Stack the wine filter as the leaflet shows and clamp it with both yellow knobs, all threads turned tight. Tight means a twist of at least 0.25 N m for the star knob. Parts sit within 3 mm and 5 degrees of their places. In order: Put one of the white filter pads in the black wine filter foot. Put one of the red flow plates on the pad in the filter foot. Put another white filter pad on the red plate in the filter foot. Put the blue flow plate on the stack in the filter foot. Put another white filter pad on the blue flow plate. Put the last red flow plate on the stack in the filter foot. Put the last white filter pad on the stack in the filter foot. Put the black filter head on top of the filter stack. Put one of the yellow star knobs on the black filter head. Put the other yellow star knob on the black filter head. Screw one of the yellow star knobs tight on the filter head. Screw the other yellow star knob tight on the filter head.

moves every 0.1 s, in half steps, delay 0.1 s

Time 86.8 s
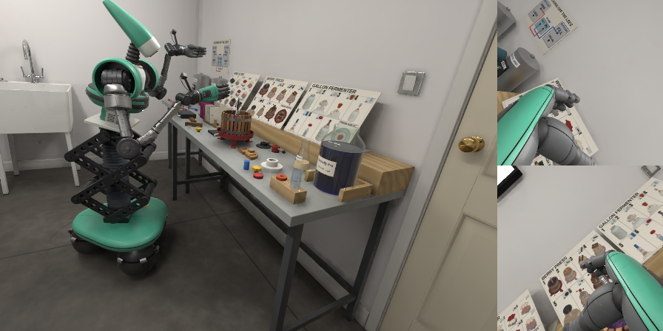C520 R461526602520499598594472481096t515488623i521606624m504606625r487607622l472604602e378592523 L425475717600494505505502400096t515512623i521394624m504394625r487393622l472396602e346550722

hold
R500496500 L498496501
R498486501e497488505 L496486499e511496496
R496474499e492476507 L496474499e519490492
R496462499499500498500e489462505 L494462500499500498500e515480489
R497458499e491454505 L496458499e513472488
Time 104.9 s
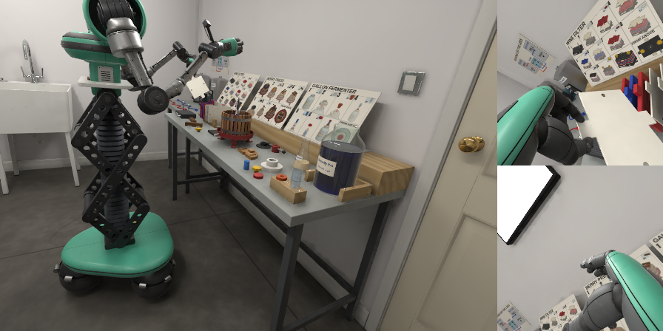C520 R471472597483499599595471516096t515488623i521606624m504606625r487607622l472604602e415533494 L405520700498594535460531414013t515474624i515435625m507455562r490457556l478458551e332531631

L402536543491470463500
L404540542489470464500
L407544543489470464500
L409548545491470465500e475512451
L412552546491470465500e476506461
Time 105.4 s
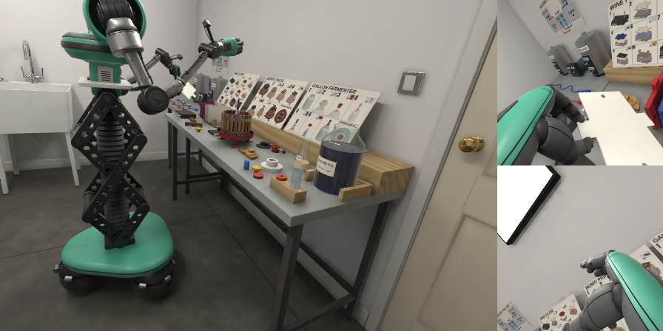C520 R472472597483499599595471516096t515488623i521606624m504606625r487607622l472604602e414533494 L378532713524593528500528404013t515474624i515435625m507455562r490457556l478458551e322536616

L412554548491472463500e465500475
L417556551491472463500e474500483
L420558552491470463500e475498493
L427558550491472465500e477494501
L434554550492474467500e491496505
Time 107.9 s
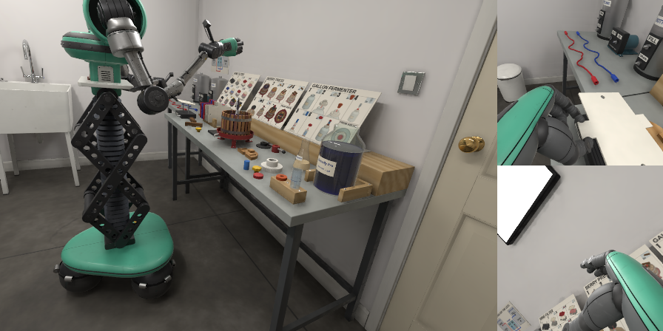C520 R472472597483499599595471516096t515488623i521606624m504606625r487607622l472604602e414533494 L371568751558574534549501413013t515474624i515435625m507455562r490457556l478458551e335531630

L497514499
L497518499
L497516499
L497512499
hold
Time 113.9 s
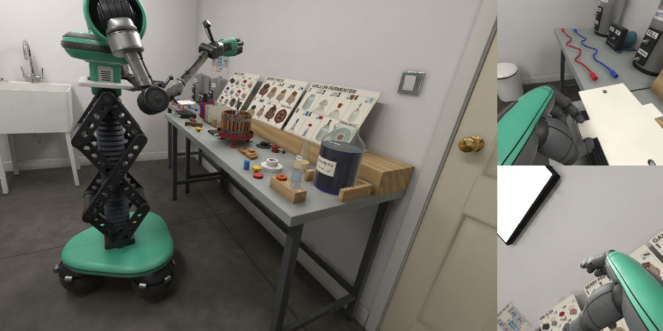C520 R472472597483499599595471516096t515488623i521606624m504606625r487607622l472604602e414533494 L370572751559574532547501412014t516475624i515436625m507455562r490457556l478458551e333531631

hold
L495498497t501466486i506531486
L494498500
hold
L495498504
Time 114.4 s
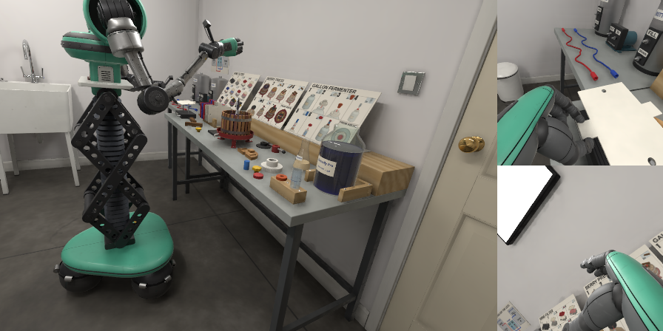C520 R472472597483499599595471516096t515488623i521606624m504606625r487607622l472604602e414533494 L370572750559574532547501412014t516475624i515436625m507455562r490457556l478458551e333531630

L497498503
hold
hold
L494498502
hold
L492498500
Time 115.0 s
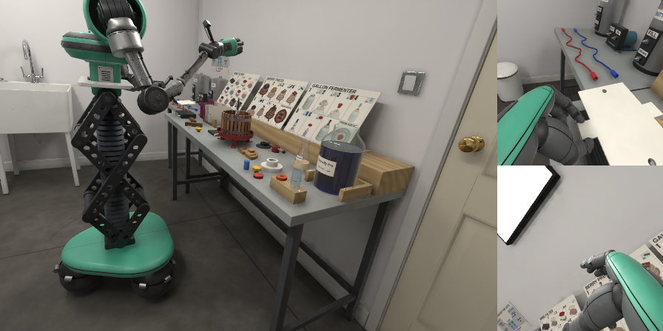C520 R472472597483499599595471516096t515488623i521606624m504606625r487607622l472604602e414533494 L370572751559574532547501412014t515475624i515436625m507455562r490457556l478458551e333531631

hold
L493500504
hold
L497498505
L499498503
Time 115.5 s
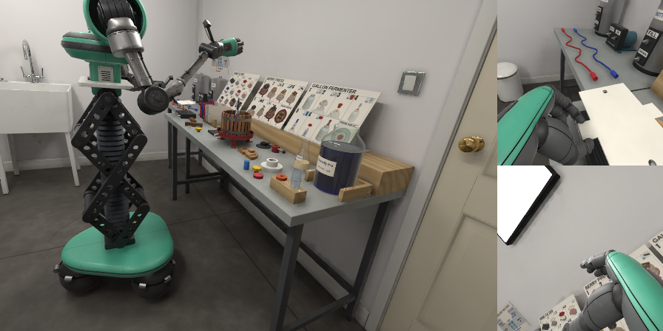C520 R472472597483499599595471516096t515488623i521606624m504606625r487607622l472604602e414533494 L370572751559574532547501412014t515475624i515437625m507455562r490457556l478458551e333531631

L498498501
L497500499
L497500497
L494500495
hold
L494498500
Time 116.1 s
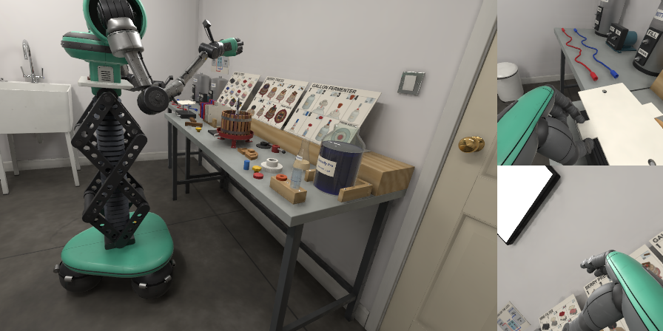C520 R472472597483499599595471516096t515488623i521606624m504606625r487607622l472604602e414533494 L370572750559574532547501412014t515475624i515437625m507455562r490457556l478458551e333531631

L492498500
L492498502
L495498504
L497498503
hold
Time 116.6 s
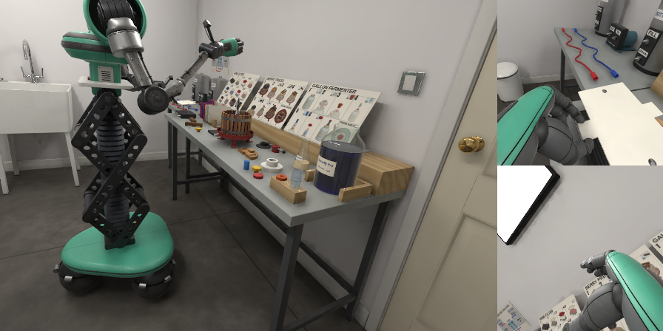C520 R472472597483499599595471516096t515488623i521606624m504606625r487607622l472604602e414533494 L370572751559574532547501412014t515475624i515437625m507455562r490457556l478458551e333531631

hold
L496494501
L496486501
L496478499
L496470499
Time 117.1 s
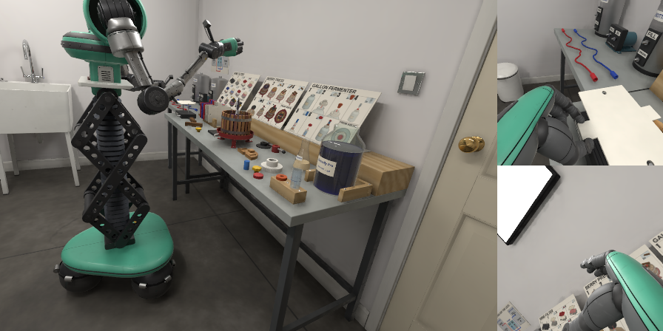C520 R472472597483499599595471516096t515488623i521606624m504606625r487607622l472604602e414533494 L370569751559574532547501412014t515475624i515437625m507455562r490457556l478458551e333531631

L494466500
L489464499
L480468489
L475474479e472508484
L463480469
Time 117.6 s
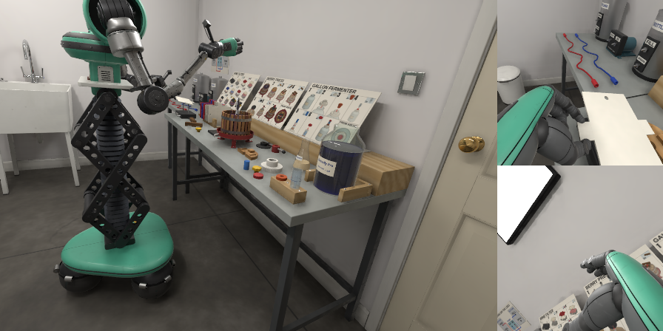C520 R471472597483499599595471516096t515488623i521606624m504606625r487607622l472604602e414533494 L365561748559574533547501412013t510474624i515436625m507455562r490457556l478458551e330532628

L453484464498500501500
L448488460498498501500t508466487
L446488460
L448488462
L453490464498500501500
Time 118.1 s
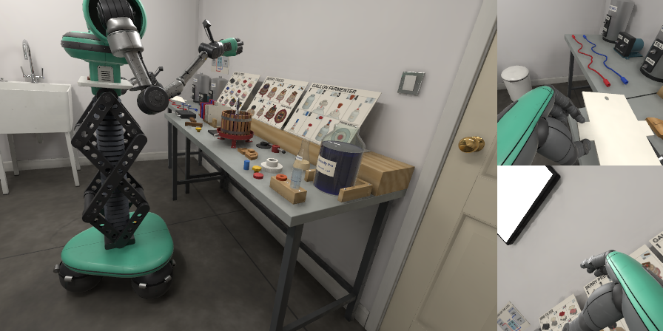C520 R471472597483499599595471516096t515488623i521606624m504606625r487607622l472604602e414533494 L352558738558574533548501412013t511474624i515436625m507455562r490457556l478458551e321535618

L463492474t508466487i505530487
L476496482
L489496491
hold
L500500500t509466487
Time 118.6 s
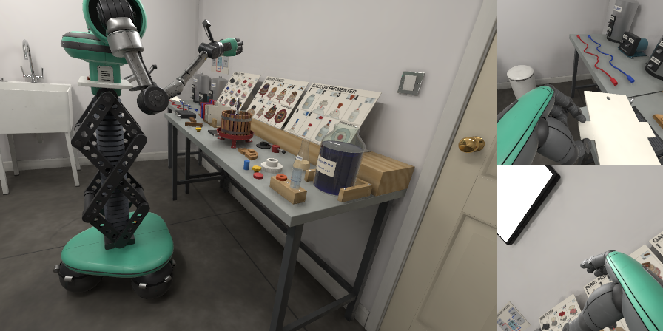C520 R471472597483499599595471516096t515488623i521606624m504606625r487607622l472604602e414533494 L346557734558575532548500413013t512474624i518436625m507455562r490457556l478458551e317536614

hold
L503500503
L512506513497494497500
L526514523494488494500
L545524536491482490500
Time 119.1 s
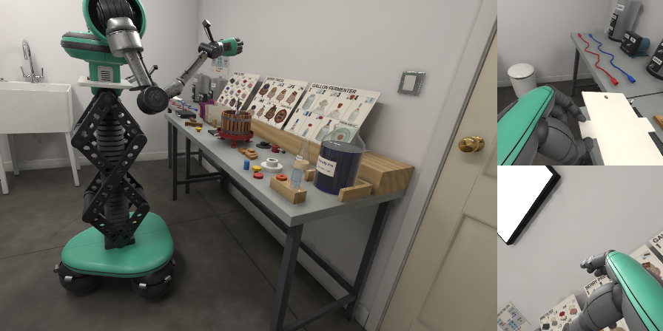C520 R471472597483499599595471516096t515488623i521606624m504606625r487607622l472604602e414533494 L350559738559574533553496416013t515474624i518435626m507455562r490457556l478458551e321536617

L557528547489480491500
L563524548492486494500
L563518541497492497500
L556514533
L548512527t507466486
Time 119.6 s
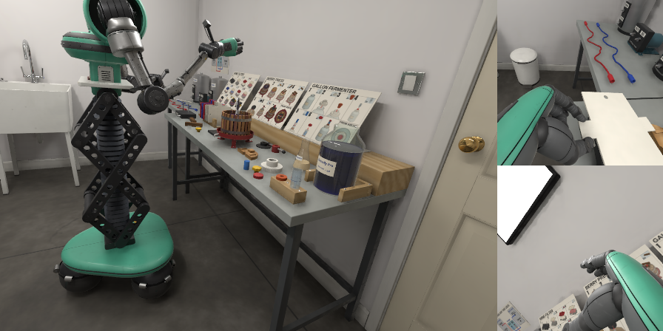C520 R472472597483499599595471516096t515488623i521606624m504606625r487607622l472604602e414533494 L365565748559573535560489421013t515474624i517435626m507455562r490457556l478458551e336532628

L533512519
L520514511
L508514504
L502514499
L497514499
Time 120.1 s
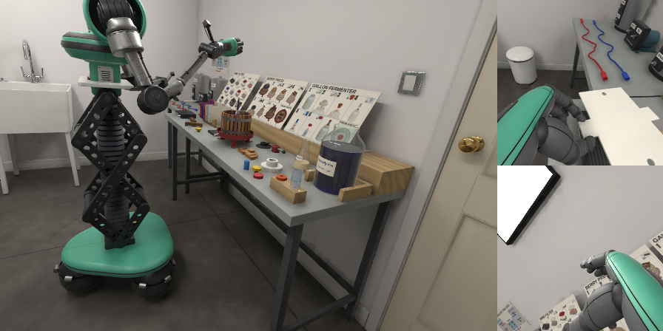C520 R472472597483499599595471516096t515488623i521606624m504606625r487607622l472604602e414533494 L370568751559573535560490421013t519473624i517435626m507455562r490457556l478458551e340531631

L497518499
L497516499t502467487i504532486
L500512500
hold
hold
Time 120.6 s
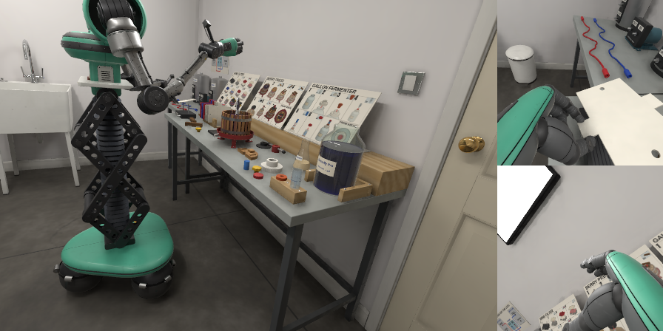C520 R472472597483499599595471516096t515488623i521606624m504606625r487607622l472604602e414533494 L370572751559573535560490421013t519474624i515435625m507455562r490457556l478458551e340531631

hold
hold
L500496500
L500488500
L500480500t501467487
